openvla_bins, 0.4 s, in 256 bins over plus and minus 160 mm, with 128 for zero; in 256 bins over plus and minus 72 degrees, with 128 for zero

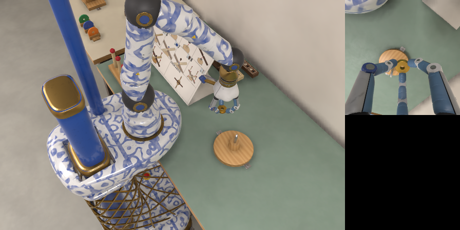R 187 -27 1160, 1 58 82, 84 -44 30, 28, tips 0 -22 146, 19 11 146, -20 11 146. Base. Camera 1103, -2 -59 -81

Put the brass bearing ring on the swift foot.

162 172 98 128 128 128 24 128 128 128 128 128 128 128 128 128 128 128 128
